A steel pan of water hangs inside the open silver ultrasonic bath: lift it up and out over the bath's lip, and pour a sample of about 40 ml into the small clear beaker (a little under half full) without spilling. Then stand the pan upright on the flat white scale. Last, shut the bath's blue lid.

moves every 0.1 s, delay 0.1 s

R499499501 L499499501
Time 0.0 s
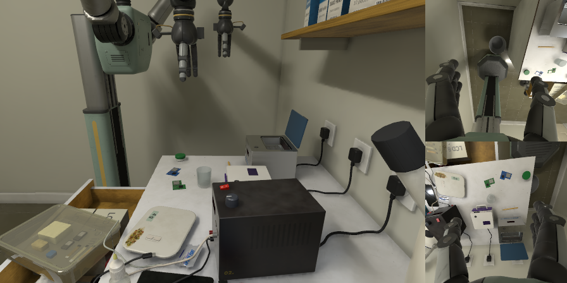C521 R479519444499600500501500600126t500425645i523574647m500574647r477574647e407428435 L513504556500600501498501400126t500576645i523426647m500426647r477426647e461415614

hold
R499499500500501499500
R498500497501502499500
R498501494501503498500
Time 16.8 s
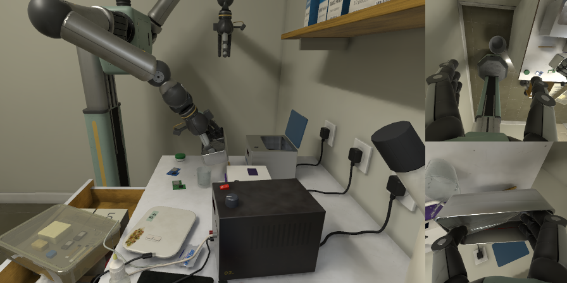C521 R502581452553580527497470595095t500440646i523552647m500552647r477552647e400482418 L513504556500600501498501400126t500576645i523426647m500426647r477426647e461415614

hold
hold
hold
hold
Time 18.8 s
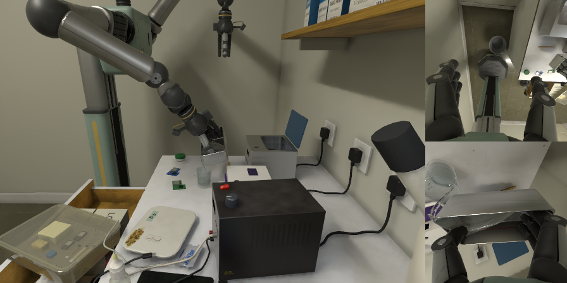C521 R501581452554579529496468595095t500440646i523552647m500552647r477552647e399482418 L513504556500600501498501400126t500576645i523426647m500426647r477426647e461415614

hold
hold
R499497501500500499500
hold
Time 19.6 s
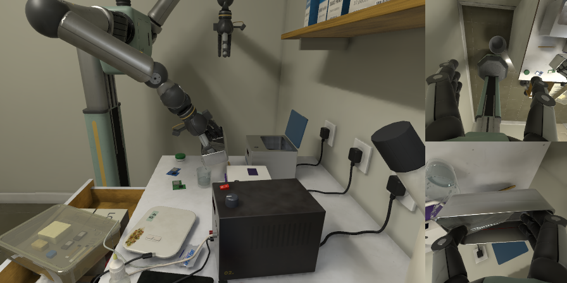C521 R501580452555579529496468595095t500440646i523552647m500552647r477552647e399482418 L513504556500600501498501400126t500576645i523426647m500426647r477426647e461415614

hold
hold
hold
hold
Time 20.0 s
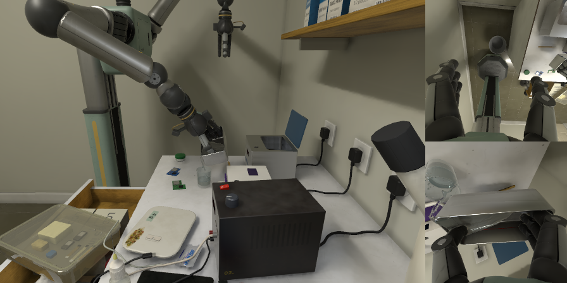C521 R501580451554578530496467594095t500440646i523552647m500552647r477552647e399482418 L513504556500600501498501400126t500576645i523426647m500426647r477426647e461415614

hold
hold
hold
hold
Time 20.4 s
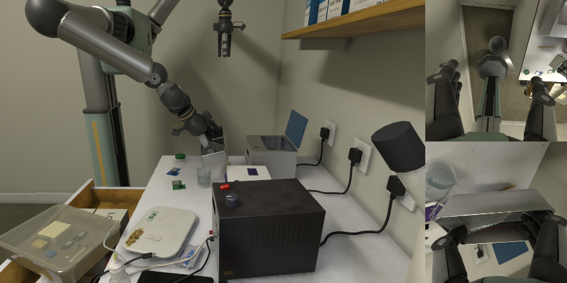C521 R501580451554578530496467594095t500440646i523552647m500552647r477552647e399482418 L513504556500600501498501400126t500576645i523426647m500426647r477426647e461415614

hold
hold
hold
hold
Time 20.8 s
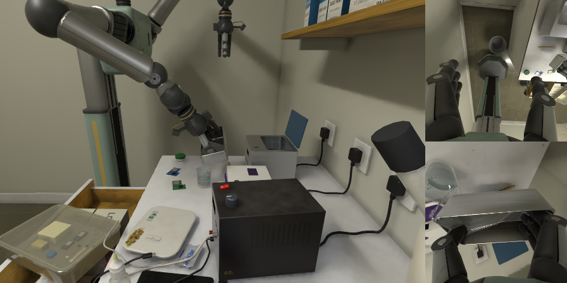C521 R501580451554578530496467594095t500440646i523552647m500552647r477552647e399482418 L513504556500600501498501400126t500576645i523426647m500426647r477426647e461415614

hold
R499498501500500499500
hold
hold
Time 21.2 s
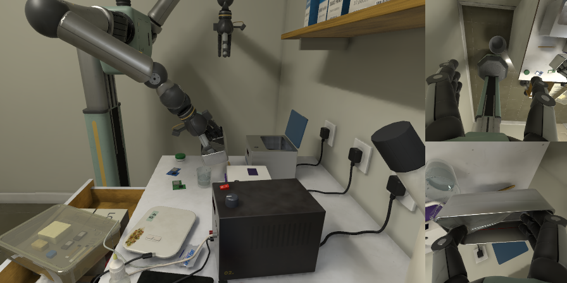C521 R501581451555578530496467594095t500440646i523552647m500552647r477552647e399482418 L513504556500600501498501400126t500576645i523426647m500426647r477426647e461415614

hold
hold
R498498500
hold
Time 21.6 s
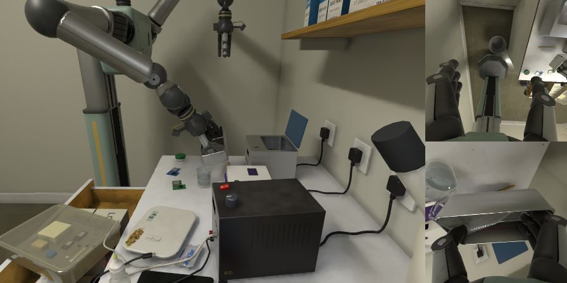C521 R501580451555578530496467594095t500440646i523552647m500552647r477552647e399482418 L513504556500600501498501400126t500576645i523426647m500426647r477426647e461415614

hold
hold
R499497501501500499500
hold
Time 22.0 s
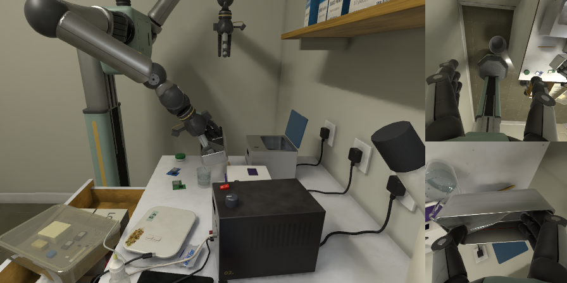C521 R501580451555578530496467594095t500440646i523552647m500552647r477552647e398482418 L513504556500600501498501400126t500576645i523426647m500426647r477426647e461415614

hold
hold
R499499501498500501500
R500500502496500503500
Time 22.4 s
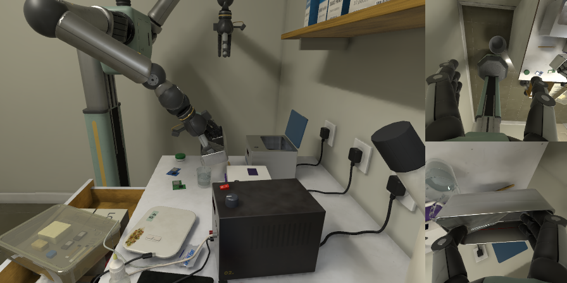C521 R501580451556577531496465594095t500440646i523552647m500552647r477552647e398482418 L513504556500600501498501400126t500576645i523426647m500426647r477426647e461415614

R502500504495500504500
R503500505495500505500
R502500506494500505500
R502499505494500505500
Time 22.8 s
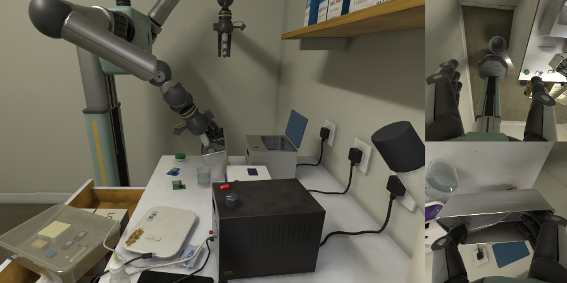C521 R502581452550583525498472596095t500440646i523552647m500552647r477552647e403483418 L513504556500600501498501400126t500576645i523426647m500426647r477426647e461415614

R501498504495500505500
R501497502496500503500
R500497502497500502500
R499498502497500502500
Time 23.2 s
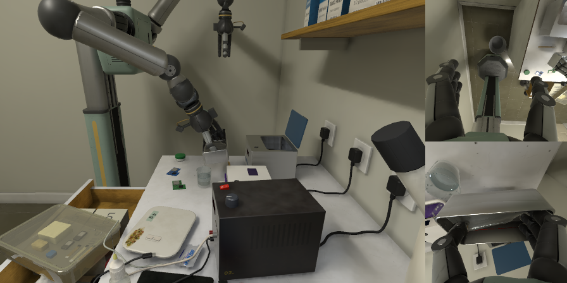C521 R503581453546587519499479598095t500440646i523552647m500552647r477552647e407483418 L513505556500600501498501400126t500576645i523426647m500426647r477426647e461415614

R499498502
hold
hold
hold
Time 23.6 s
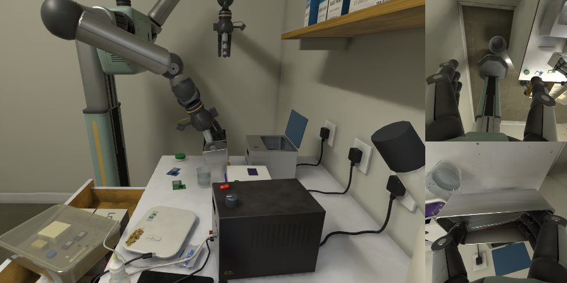C521 R503581453544588518499481598095t500440646i523552647m500552647r477552647e408483418 L513504556500600501498501400126t500576645i523426647m500426647r477426647e461415614

hold
hold
hold
hold
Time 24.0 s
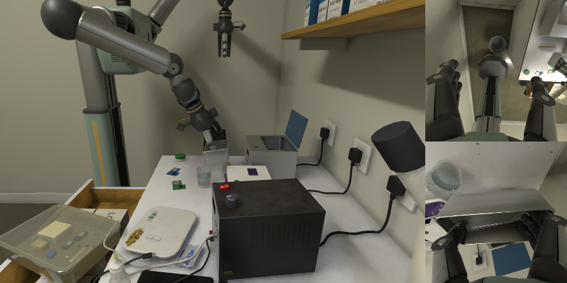C521 R503581453544588518499481598095t500440646i523552647m500552647r477552647e408483418 L513504556500600501498501400126t500576645i523426647m500426647r477426647e461415614

hold
hold
hold
hold
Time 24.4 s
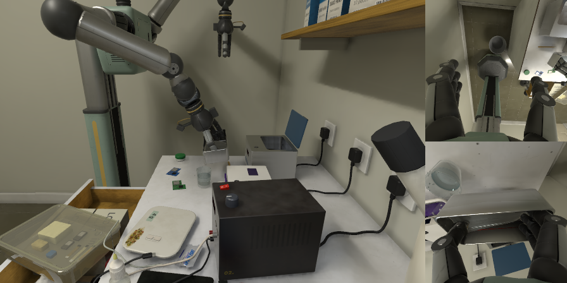C521 R503581453544588518499481598095t500440646i523552647m500552647r477552647e408483418 L513504556500600501498501400126t500576645i523426647m500426647r477426647e461415614

hold
R499498501499500501500
R499497501497501502500
R500496500495501504500
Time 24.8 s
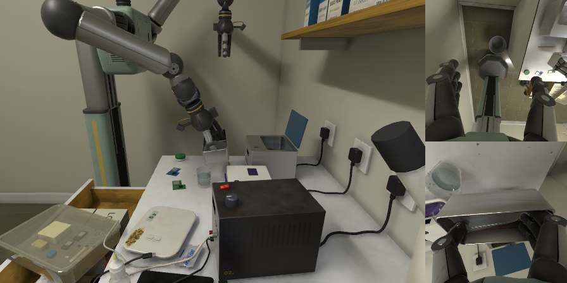C521 R503582453544588517499481598095t500440646i523552647m500552647r477552647e408483418 L513504556500600501498501400126t500576645i523426647m500426647r477426647e461415614

R499495499493502506500
R497495495492505508500
R494495491492509508500
R492495484493513507500
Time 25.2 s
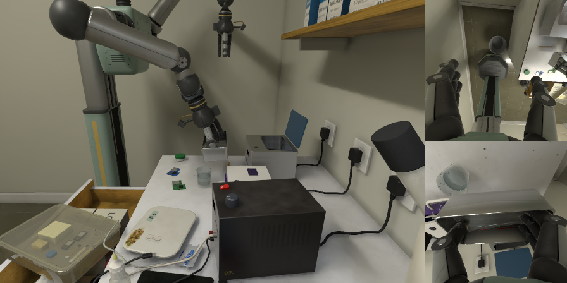C521 R502581452537593507504491599095t500440646i523552647m500552647r477552647e413484419 L513504556500600501498501400126t500576645i523426647m500426647r477426647e461415614

R488497479495516506500
R486498477497518503500
R486498476499518501500
R486498475500518501500
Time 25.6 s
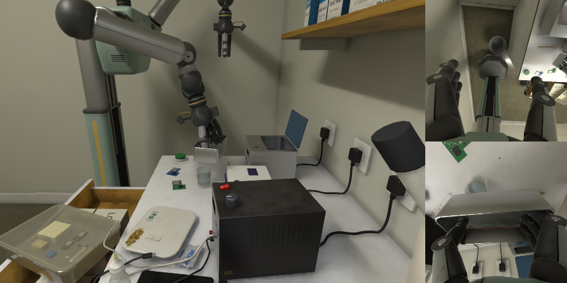C521 R497580441528596491531500595095t500440646i523552647m500552647r477552647e414483419 L513504556500600501498501400126t500576645i523426647m500426647r477426647e461415614

R486497475500519500500
R486498476499519500500
R486498476499518500500
R486498475500518500500
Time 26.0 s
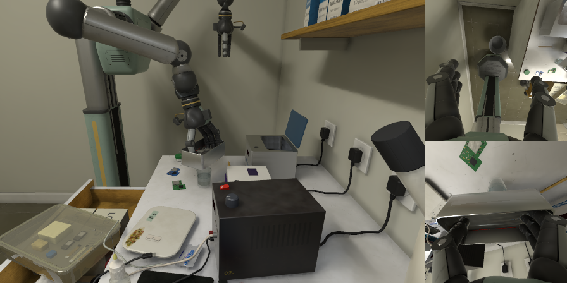C521 R492580431525596485553500585095t500440646i523552647m500552647r477552647e410483418 L513504556500600501498501400126t500576645i523426647m500426647r477426647e461415614

R486498475500518500500
R486498476500519500500
R486498476500519500500
R486498475500519500500
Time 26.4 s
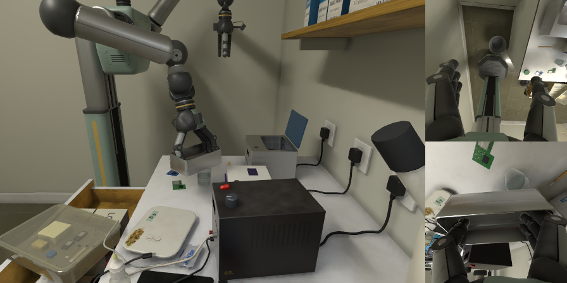C521 R486580419519596478577500564095t500440646i523552647m500552647r477552647e406482418 L513504556500600501498501400126t500576645i523426647m500426647r477426647e461415614

R486498475500518500500
R486498476500518500500
R486498475500519500500
R486497475499519500500
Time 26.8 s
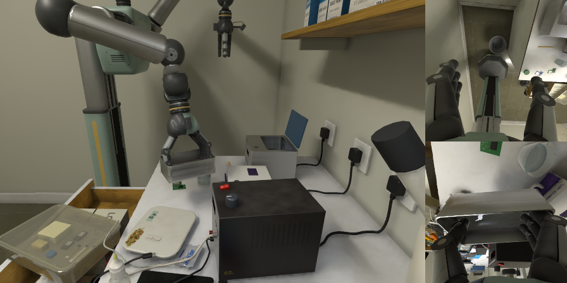C521 R481580409513596474590500544095t500440646i523552647m500552647r477552647e405482418 L513504556500600501498501400126t500576645i523426647m500426647r477426647e461415614

R487497476499518500500
R486498475500518500500
R486498476500518500500
R486500475500519500500
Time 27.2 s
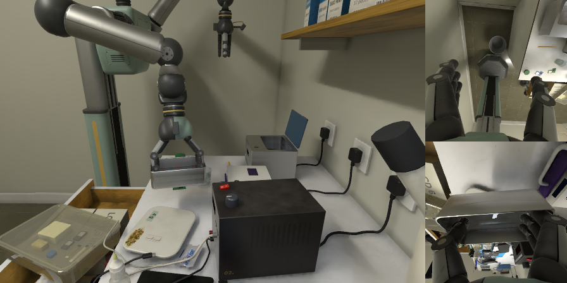C521 R475580396504596471599500513095t500440646i523552647m500552647r477552647e404482418 L513504556500600501498501400126t500576645i523426647m500426647r477426647e461415614

R487503476500518500500
R487509476500518500500
R488516478500517500500
R490521483499512500500
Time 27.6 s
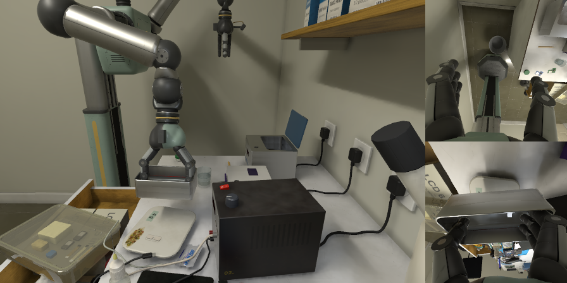C521 R470583386497596472599500489095t500440646i523552647m500552647r477552647e407482418 L513504556500600501498501400126t500576645i523426647m500426647r477426647e461415614

R494523491499507500500
R496522496500504500500e514504501
R498519500e514504501
R499512501e510502501
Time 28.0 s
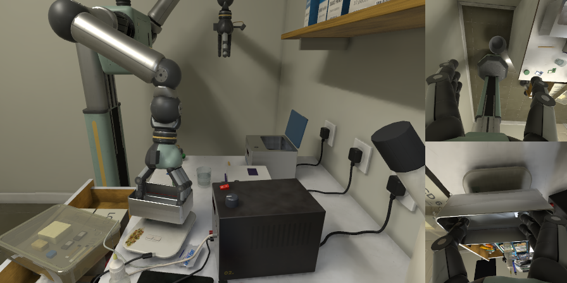C521 R467593381492596472597501476095t500440646i523552647m500552647r477552647e412485419 L513504556500600501498501400126t500576645i523426647m500426647r477426647e461415614

R499507501
R499502501
hold
hold
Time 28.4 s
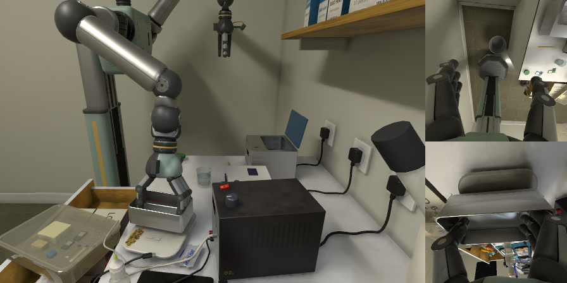C521 R467598380493596472597500475095t500440646i523552647m500552647r477552647e415485419 L513504556500600501498501400126t500576645i523426647m500426647r477426647e461415614

hold
hold
hold
R499500501
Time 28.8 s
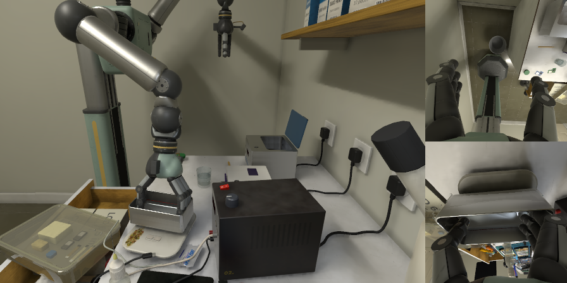C521 R467598380493596472597500476095t500440646i523552647m500552647r477552647e415485419 L513504556500600501498501400126t500576645i523426647m500426647r477426647e461415614

R499502501
R499502501
R499502502
R499503502
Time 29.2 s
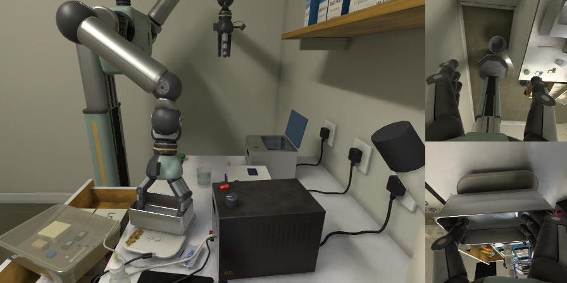C521 R467599380493596472597500476095t500440646i523552647m500552647r477552647e416486419 L513504556500600501498501400126t500576645i523426647m500426647r477426647e461415614

R499503501
R499497501
hold
hold
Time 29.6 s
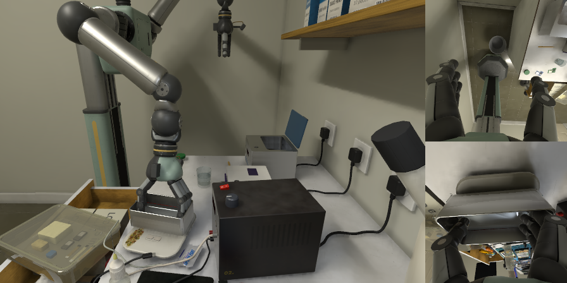C521 R467600381493596472597500476095t500440646i523552647m500553647r477552647e416486419 L513504556500600501498501400126t500576645i523426647m500426647r477426647e461415614

hold
hold
hold
R498498501t500509500i500498500m500499500r500498500
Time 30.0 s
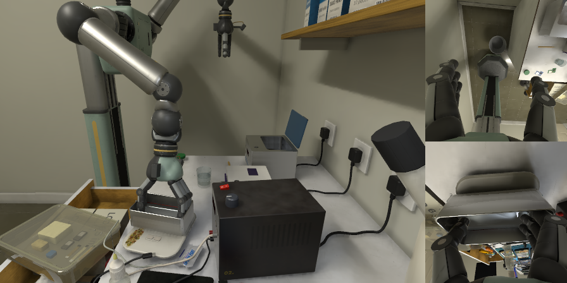C521 R467600381493596472597500476095t500440646i523552647m500553647r477552647e416486419 L513504556500600501498501400126t500576645i523426647m500426647r477426647e461415614

Rt500512500i500495500m500496500r500495500
hold
Rt500505500m500496500
R499500501i500496500m500496500r500496500
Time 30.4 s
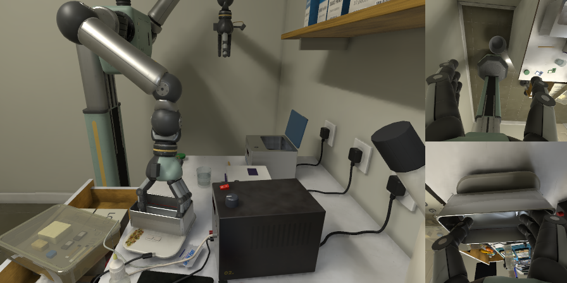C521 R467600380493596472597500476084t500449646i523549647m500550647r477549647e416486419 L513504556500600501498501400126t500576645i523426647m500426647r477426647e461415614

Rm500496500
Rt500502500
Rt500503500
R499498501t500506500i500497500m500497500r500497500
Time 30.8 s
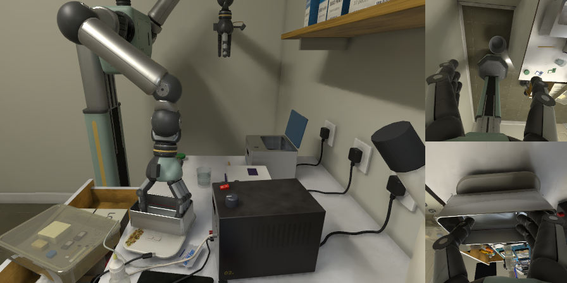C521 R467601380493596472597500476078t500450646i523546647m500546647r477546647e416486419 L513504556500600501498501400126t500576645i523426647m500426647r477426647e461415614

R499497501t500500499i500499500m500499500r500499500
R500492502t500501500
R500484504t500509499i500495499m500495499r500495499
R501474507t500501500i500501500m500501500r500501500
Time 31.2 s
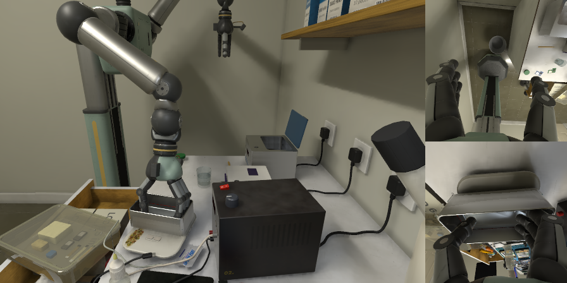C521 R467599381493596472597500476074t500453645i523544647m500544647r477544647e415486419 L513504556500600501498501400126t500576645i523426647m500426647r477426647e461415614

R502466510m500501500
R508460515498496499500
R514457520497491498500
R520456524497487498500
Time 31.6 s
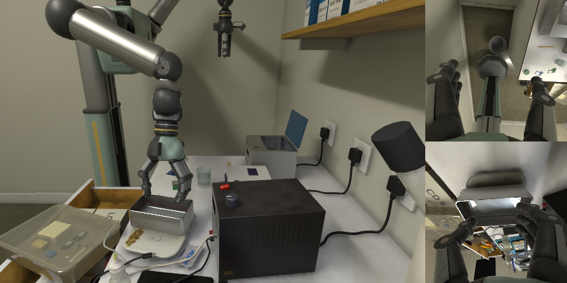C521 R469586385494595471598499478072t500455645i523544647m500544647r477544647e409483418 L513504556500600501498501400126t500576645i523426647m500426647r477426647e461415614

R524457526496485498500
R526459528496484497500
R526463529496484497500
R528467531495483497500
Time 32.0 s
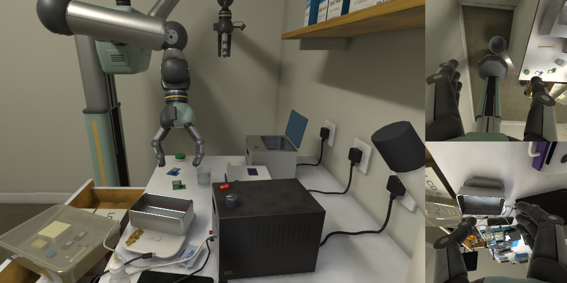C521 R479568395505594466600494500073t500454645i523545647m500545647r477545647e406481418 L513504556500600501498501400126t500576645i523426647m500426647r477426647e461415614

R530472532495482497500
R530479533496483497500
R531484533496483497500
R530489533495483497500
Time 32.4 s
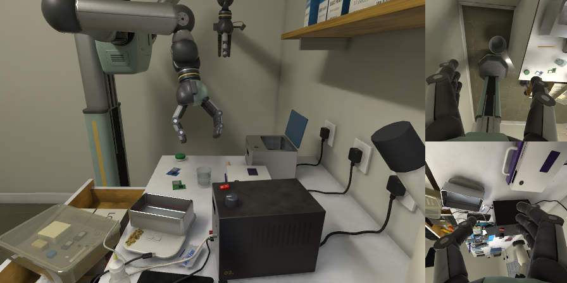C521 R494555410521590463595490529073t500454645i523545647m500545647r477545647e412480418 L513504556500600501498501400126t500576645i523426647m500426647r477426647e461415614

R531490533495482496500
R531491534496482496500
R531491534496482496500e520497504
R531492533496483497500
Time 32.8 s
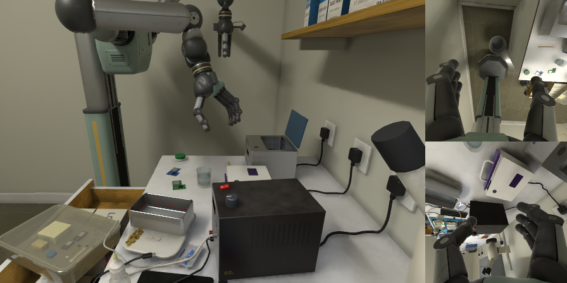C521 R507552423534587464585488551073t500454645i523545647m500545647r477545647e417480419 L513504556500600501498501400126t500576645i523426647m500426647r477426647e461415614

R531491533495483496500
R530492533495483496500
R531492534496482496500
R532491533496482497500
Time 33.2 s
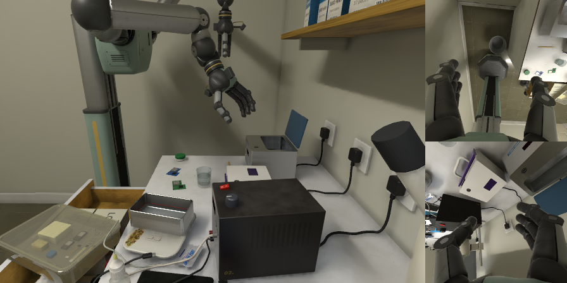C521 R521549437547582468569489572073t500454645i523545647m500545647r477545647e426479421 L513504556500600501498501400126t500576645i523426647m500426647r477426647e461415614

R531491533495482497500
R532491534495482496500
R532492532496483496500
R535492531496482496500e521497508
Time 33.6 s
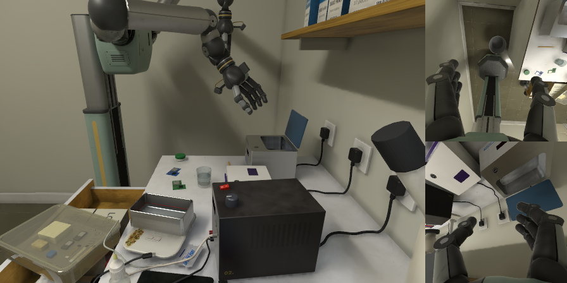C521 R537545453559578478543492590073t500454645i523545647m500545647r477545647e437479425 L513504556500600501498501400126t500576645i523426647m500426647r477426647e461415614

R539492528496482496500
R545493524496484496500
R548496518496486497500
R552498510496487497500
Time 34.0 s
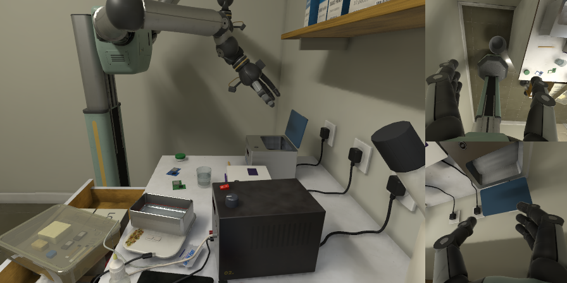C521 R553543463566574488522495597073t500454645i523545647m500545647r477545647e444478429 L513504556500600501498501400126t500576645i523426647m500426647r477426647e461415614

R551499503497489497500
R545500500498492498500e529500521
R538501500499494498500
R529507500499496498500
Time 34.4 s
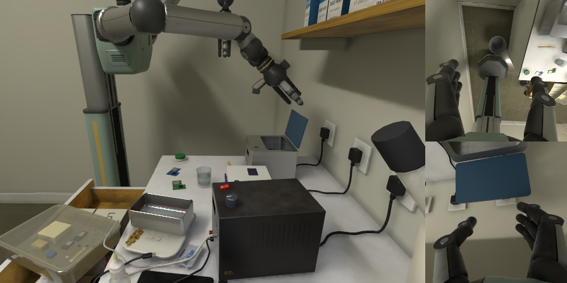C521 R575543466570572496506500600073t500454645i523545647m500545647r477545647e457479438 L513505556500600501498501400126t500576645i523426647m500426647r477426647e461415614

R522515499
R516517499
R510515500500500500500
R504508501
